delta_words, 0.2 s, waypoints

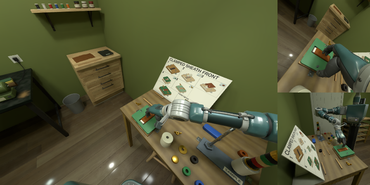R 85 503 303, 0 100 2, -63 -2 77, 67, tips 15 5 124, 24 87 126, 7 87 126, -10 41 65, -22 39 58. Base. Camera 1354, 0 68 73, 100 0 0

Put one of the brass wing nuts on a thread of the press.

R left 4 away 7 cw 4 close 12t500508500i500492500m500491500r500500501l500500501 B500500500
